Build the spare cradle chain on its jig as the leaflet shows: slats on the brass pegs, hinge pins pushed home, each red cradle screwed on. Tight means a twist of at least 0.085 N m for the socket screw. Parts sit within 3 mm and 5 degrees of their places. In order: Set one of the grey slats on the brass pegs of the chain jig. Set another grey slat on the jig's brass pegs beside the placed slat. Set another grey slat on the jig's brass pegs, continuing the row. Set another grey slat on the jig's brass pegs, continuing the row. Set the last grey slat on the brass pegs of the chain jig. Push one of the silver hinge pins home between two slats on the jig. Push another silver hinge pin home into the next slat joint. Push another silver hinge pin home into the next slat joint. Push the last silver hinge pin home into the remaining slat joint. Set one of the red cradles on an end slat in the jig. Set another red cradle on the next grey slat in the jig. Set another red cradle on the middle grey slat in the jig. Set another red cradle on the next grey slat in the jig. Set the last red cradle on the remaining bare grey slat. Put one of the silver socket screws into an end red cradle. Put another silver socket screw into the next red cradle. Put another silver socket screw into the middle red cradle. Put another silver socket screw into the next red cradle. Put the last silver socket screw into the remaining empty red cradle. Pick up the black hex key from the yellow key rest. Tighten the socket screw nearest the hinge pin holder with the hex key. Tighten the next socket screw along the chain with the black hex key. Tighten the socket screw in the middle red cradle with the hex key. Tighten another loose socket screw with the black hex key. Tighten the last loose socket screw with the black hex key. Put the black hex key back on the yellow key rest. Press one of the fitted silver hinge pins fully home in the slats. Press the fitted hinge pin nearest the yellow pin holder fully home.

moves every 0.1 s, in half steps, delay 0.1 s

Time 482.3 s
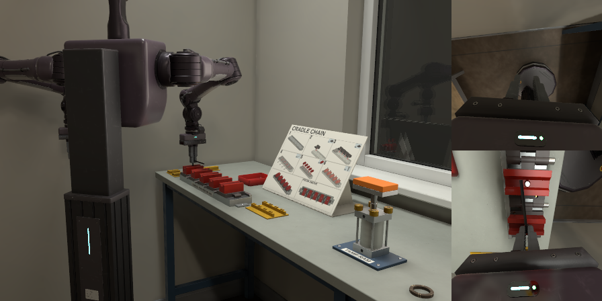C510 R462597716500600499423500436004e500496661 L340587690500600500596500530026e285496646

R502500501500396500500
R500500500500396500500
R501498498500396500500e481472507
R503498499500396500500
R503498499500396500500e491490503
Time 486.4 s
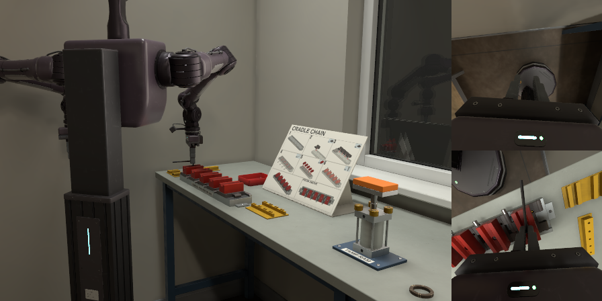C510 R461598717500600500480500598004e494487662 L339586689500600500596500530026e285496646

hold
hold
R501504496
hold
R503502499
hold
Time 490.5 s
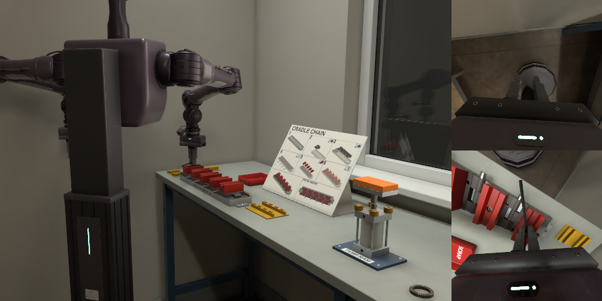C510 R462599716500600499413500550004e501506659 L340587690500600500596500530026e285496646

R501500498503522499500
R501500498500512500500
hold
hold
R503500499502494501500
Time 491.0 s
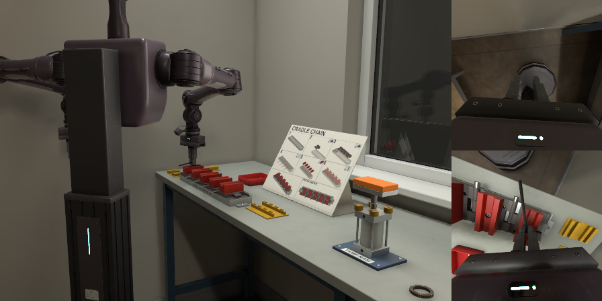C510 R462599716500600499421500561004e501507659 L340587689500600500596500530026e285496646

R503498499502488501500
R503492499500498500500
R503486499
R501488496500472500500e496482505
R502494494500432500500e494478506
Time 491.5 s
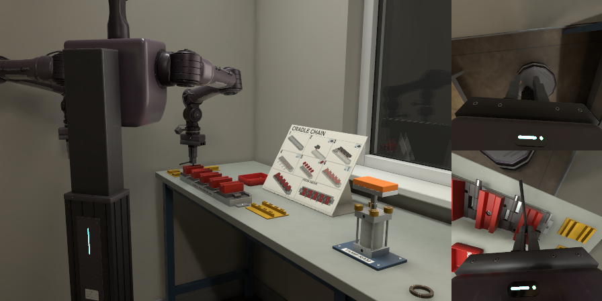C510 R462598717499600499418500557004e501506659 L340587690500600500596500530026e285496646

R503498497502414501500
R503500497500412500500
R503500497500412500500e489476507
R503498499500414500500
R503498497500434500500
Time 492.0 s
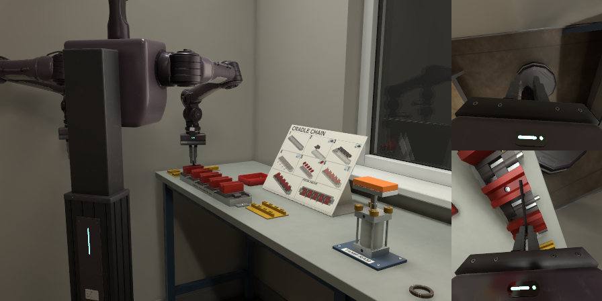C510 R462597716500600499402500480004e501500660 L340587690500600500596500530026e285496646

R501500496500458500500
R503500497500478500500
hold
hold
hold
R499500497
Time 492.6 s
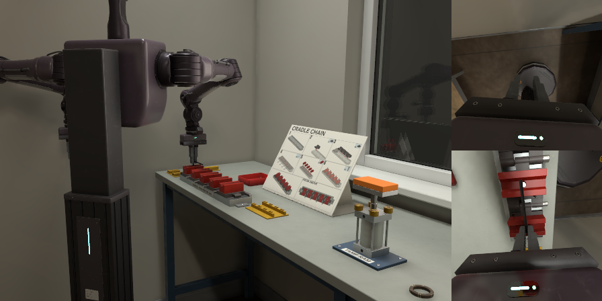C510 R463598716500600499412500453004e500498660 L340587690500600500596500530026e285496646

hold
R499502496
R501504496
R501504496
R501506498
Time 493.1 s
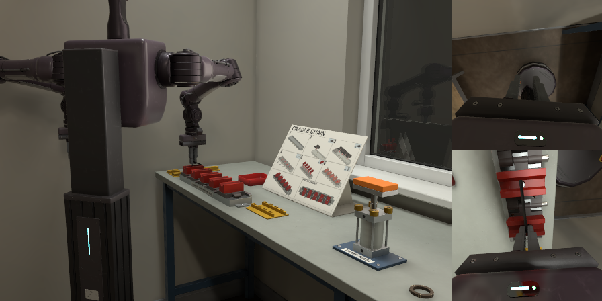C510 R462598716500600499412500453004e500498660 L339587689500600500596500530026e285496646

hold
hold
R501500498
R501494498
R503494499
hold
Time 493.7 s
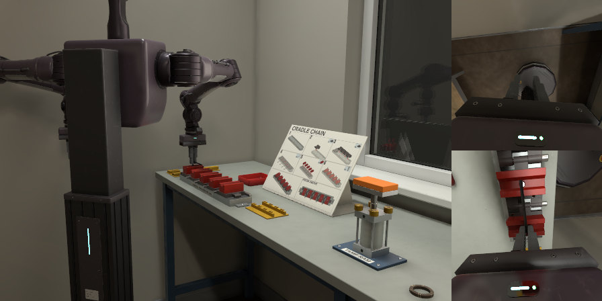C510 R462598716500600499412500453004e500498661 L340587690500600500596500530026e285496646

R504498495
R503502497
R501504498
R501504498
hold
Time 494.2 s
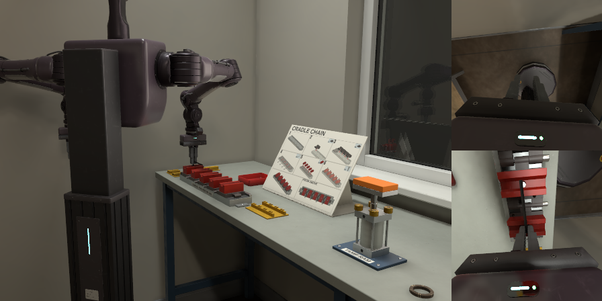C510 R462598716500600499412500453004e500499661 L340587689500600500595500530026e285496646

hold
R501502498
R501504498
hold
hold
hold
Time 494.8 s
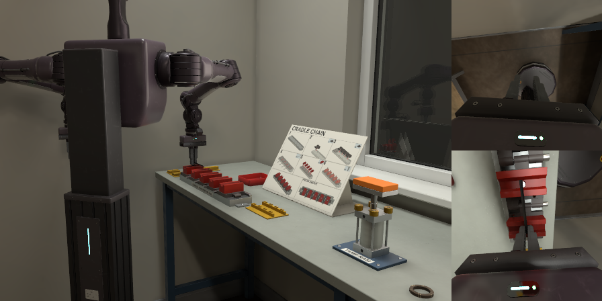C510 R462599716500600499412500453004e499499661 L340587689500600500596500530026e285496646

R501498498502516501500
R501498498502530501500
R501498498502522501500
hold
hold
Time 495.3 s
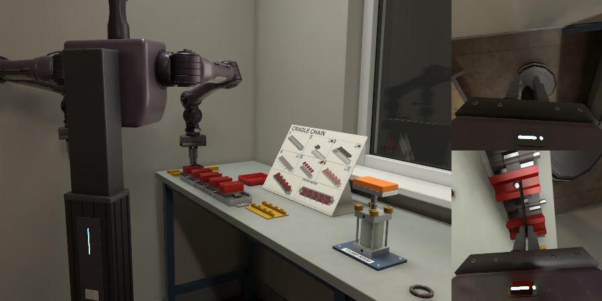C510 R462599716500600499406500466004e500500660 L340587689500600500596500530026e285496646

R501498498500518500500
R501498498500532500500
R501498498502524501500
hold
R501498498
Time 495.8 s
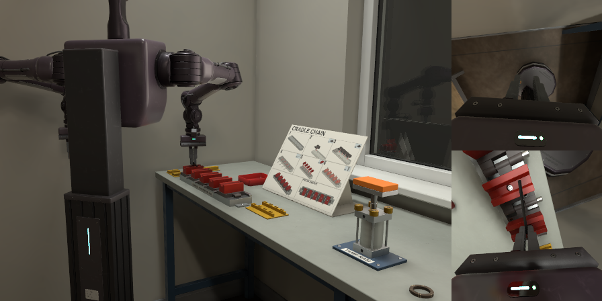C510 R462599716500600499402500480004e501501660 L340587690500600500596500530026e285496646

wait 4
R498498499
hold
hold
R501498498502494501500
R501496498502486501500
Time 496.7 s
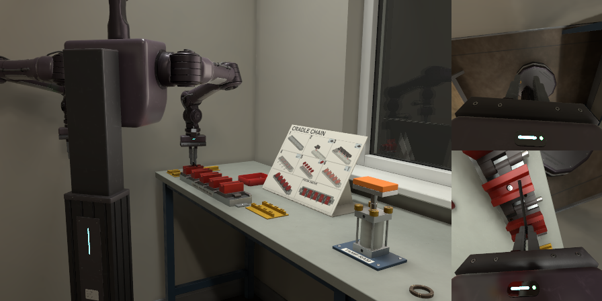C510 R462599716500600499402500480004e500501660 L340587689500600500596500530026e285496646

R499490497500488500500e492488506
R499482497
R501470498
R503466497500502500500
R503468497500510500500e499478502
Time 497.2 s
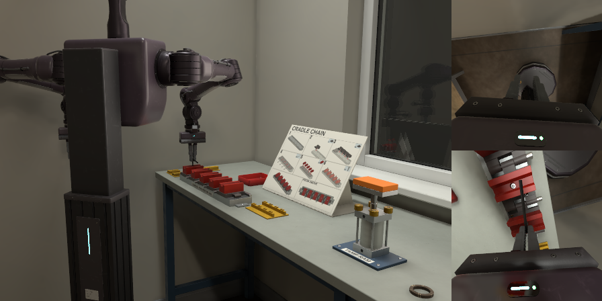C510 R462595717500600499404500473004e501498660 L339587690500600500596500530026e285495646

R501478496500516500500e493476502
R501488496500510500500e495486503
Re495494503
hold
hold
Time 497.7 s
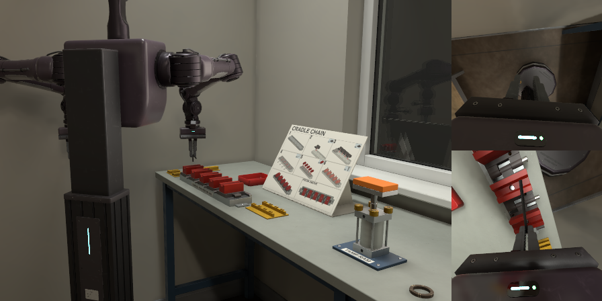C510 R462590716500600499402500481004e501494660 L339587690500600500595500530026e285496646

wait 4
R501500496
hold
hold
hold
B500499498
B500498491
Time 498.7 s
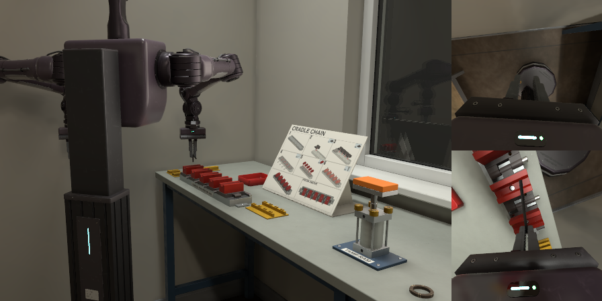C510 R462591716500600499402500480004e501494660 L340587690500600500596500530026e285496646

B500495482
B500492472
B501489464
B501487455
B500485447
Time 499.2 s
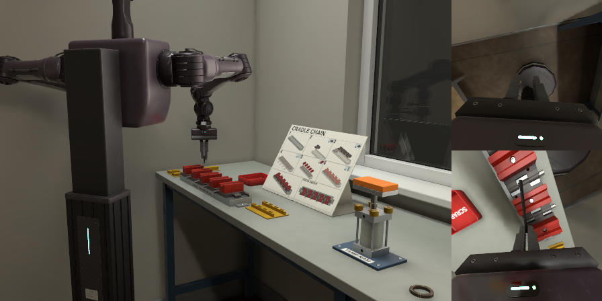C510 R478591709500600499400500490004e509494651 L353587695500600500598500520026e293496655

B500483441
B500482435
B500480430
B500479426
B500478423
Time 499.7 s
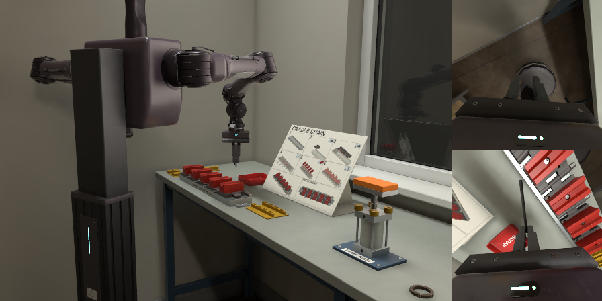C510 R509591688500600499401500512004e529494622 L384587701500600500600500498026e319496676

B500478421
B500478420
B500478421
B499478423
B499479426
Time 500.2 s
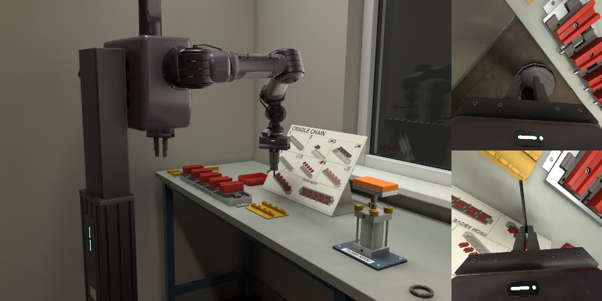C510 R547591644500600499410500544004e543494579 L433587697500600500594500466026e359496694

B500480430
B501481435
B500483441
B500486447
B500488455
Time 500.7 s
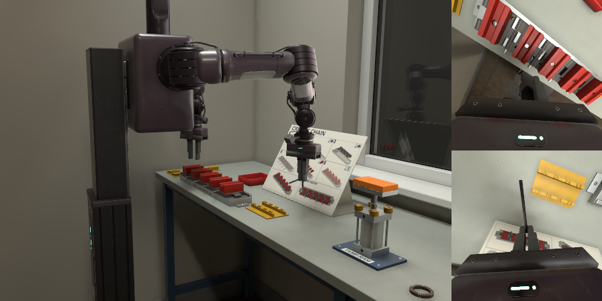C510 R565591603499600500424500565004e544494541 L468587683499600500582501443026e397496699

B500490463
B500492472
B501494481
B501497491
hold
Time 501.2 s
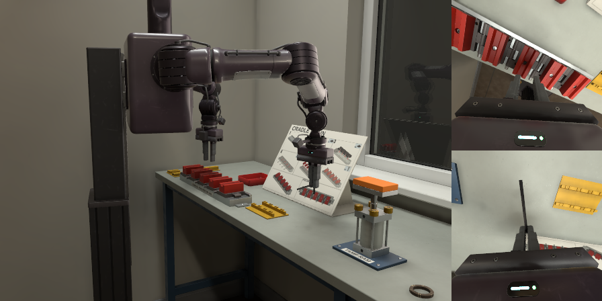C510 R569591583500600500432500573004e541494521 L482586674500600500575501434026e416496698

hold
hold
hold
hold
hold
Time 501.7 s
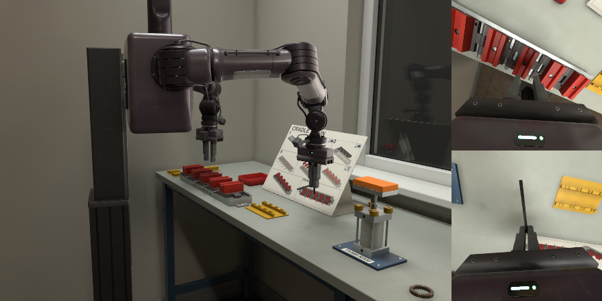C510 R569591584500600499432500573004e541494521 L482587674500600500575500434026e416496698

hold
hold
hold
R489496501506504502500 L504496487498502499500
R478494504513510504500 L513494471492506498500
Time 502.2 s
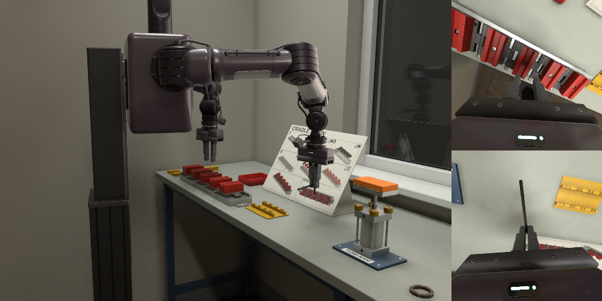C510 R569591584499600500432500574004e541494521 L482587674500600500575500434026e416496698

R462492509525516508500 L524490449487512496500
R447488515536524511500 L534488431483516495500
R438482518541528515500 L542486421479516493500
R435480520545528518500 L545484418478518491500
R433480521543528522500 L545484418476518490500
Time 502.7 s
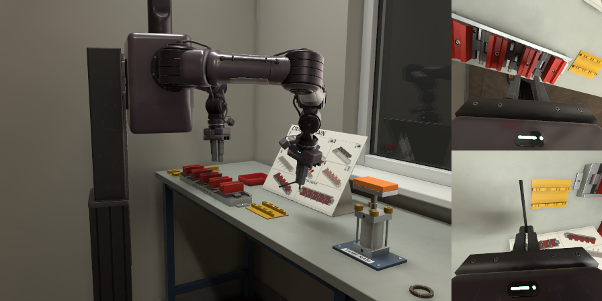C510 R558588587494596525447475581004e540499502 L490584660503599487567488427026e424497699

R433480521543526524500e467538418 L543486415476518490500
R437480520540524525500e464536428 L543484415478518489500
R442480518538522525500e463536438 L545484416479518487500
R457486512528516519500 L545484416477518487500
R473490506517508512500 L545482418477516487500
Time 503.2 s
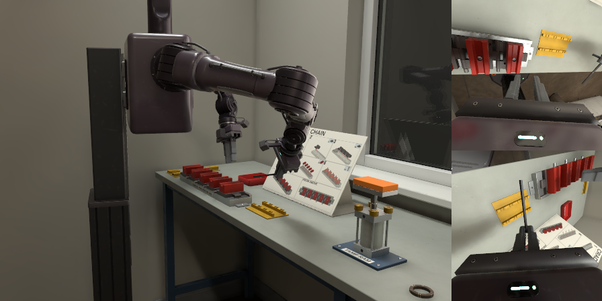C510 R539583594485575564479434572004e531509480 L504580634509592463549464421026e437499701

R487494502508504507500 L545482418478516485500e551506497
L545484418478516485500
L544482419478516483500
L543482417478516483500
L541482423480514483500
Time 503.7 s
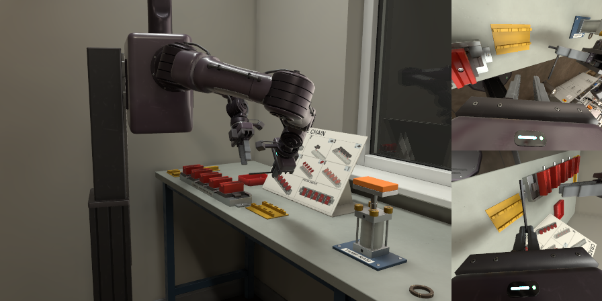C510 R537582594484571569484429569004e528512477 L517575612513581442530441425026e451502700

L537484430482512484500
L527488448487508488500
L516492467492504491500
L507494485
hold
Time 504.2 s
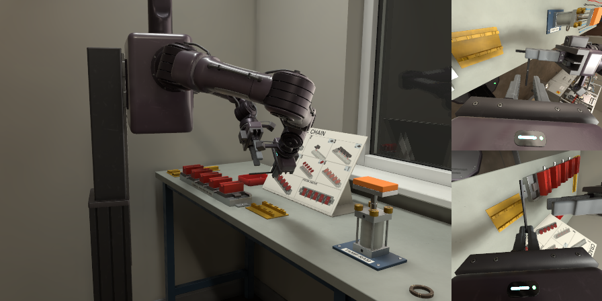C510 R537582594484571569484429569004e528511477 L525572597516571432516430431026e461507697

hold
hold
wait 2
R497500501 L497502501
hold
hold
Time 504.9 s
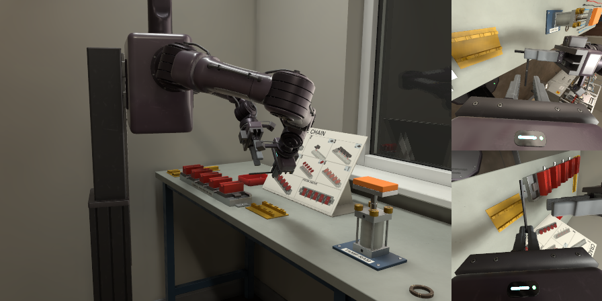C510 R537582594484571569484429569004e528512477 L525572597517571432517430431026e461507697

hold
L498504493499500497500
L500512485
L502518482501502498500
L504518480
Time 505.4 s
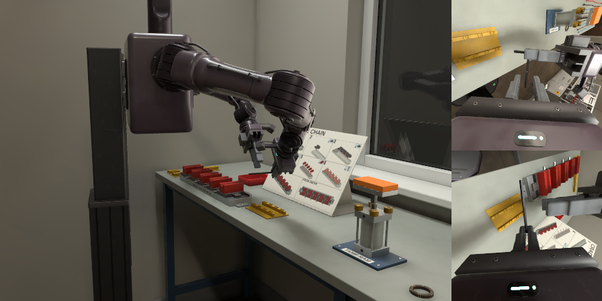C510 R537582595484571569484429569004e528512477 L525575595517571431516429431026e462508696

L503518478501500498500
L503520478e522508490
L502518482
R498498499 L502512486
L499506491
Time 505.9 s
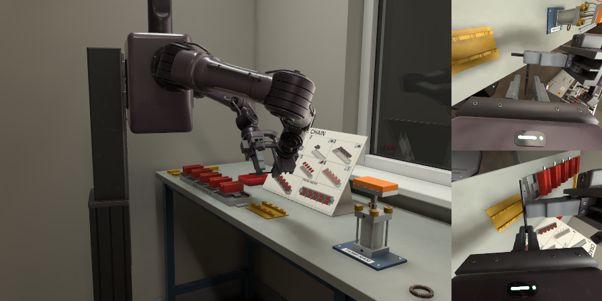C510 R537582594484571569484429569004e528511477 L526580590517571431515429431026e467511694

L499502497
hold
hold
L498498499500500500474
hold
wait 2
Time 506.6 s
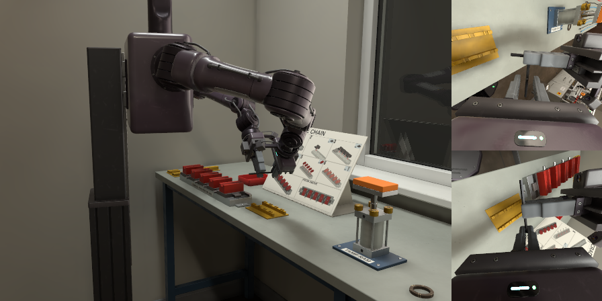C510 R537582595484571569484429569004e528511477 L527581590517571431515429431026e468512693

hold
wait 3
R498498499500500500522
hold
hold
hold
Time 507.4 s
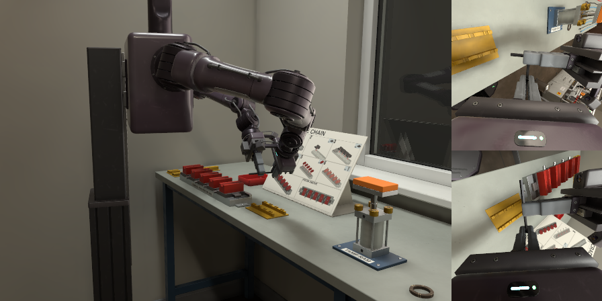C510 R537582595484571569484429569004e528511477 L527580590517571431515429431005e468512693

hold
hold
R500496494
R500488487
R502478480
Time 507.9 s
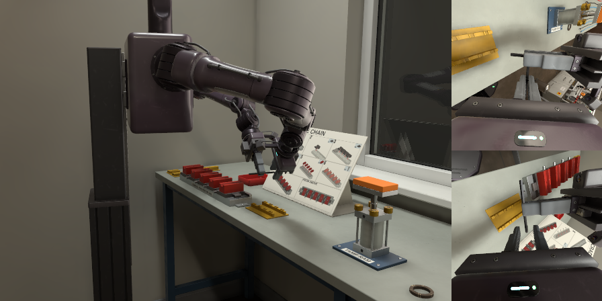C510 R538581594484571569484429569026e528511477 L527581590517571431515429431005e468512693

R503468470
R506468468
R503474476
R502486486
R499494496
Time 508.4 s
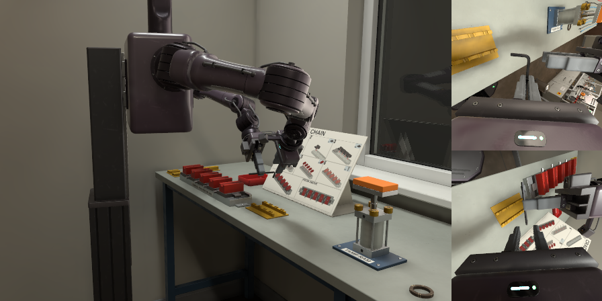C510 R539574587484571569484429569026e524507471 L527580589517571431515429431005e468512693

hold
hold
hold
R496500486497496497500 L493500508499494504500
R493504469494494494500 L488500519498486512500
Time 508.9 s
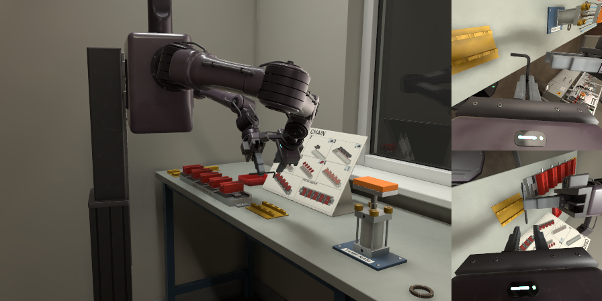C510 R539574586484571569483429569026e524507470 L527581590518571431516429431005e468512693

R491508443489490488500 L476502537499476523500
R487512421484486483500 L467504551501468532500
R485514407481482479500 L463504558499462535500
R484514403481480481500 L463504560499460537500
R484514403478480483500 L464504562501458538500
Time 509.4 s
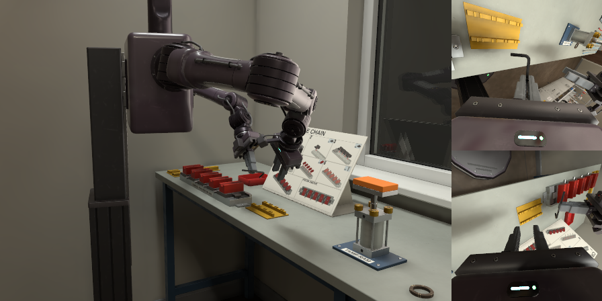C510 R536577567487581557465443574026e517503462 L519582602517575436552438442005e458509697

R486514403478480483500e465480470 L464504562501458538500
R489514402478478483500e463482472 L464506562499458537500
R485514401478478485500e459486470 L462506561499458535500
R483514400478478485500 L462506561502456534500
R487512402479476487500 L462504561502456534500
